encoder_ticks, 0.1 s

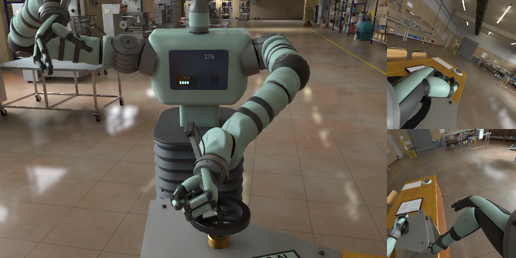R joints 65 90 -23 117 -119 89 -94, 495 -260 501, 32 70 -63, 74 -60 -30, 81, tips 13 -10 103, 18 89 104, 3 90 105. L joints 95 23 -106 55 10 -36 -152, 748 -26 287, 54 -79 -30, -82 -57 0, 0, tips 29 -55 85, 17 -36 52, 4 -34 53. Torso joints 252. Camera 1241 37 601, -94 -5 -33, -5 100 -1
2786,3069,1786,3384,691,3057,977,81,13,-10,103,18,89,104,3,90,105,3130,2308,845,2679,2163,1643,322,0,29,-55,85,17,-36,52,4,-34,53,252

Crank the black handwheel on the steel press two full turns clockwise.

2784,3072,1788,3386,693,3056,978,81,13,-10,103,18,89,104,3,90,105,3140,2342,854,2803,2201,1536,334,0,30,-55,86,18,-37,52,5,-35,53,252
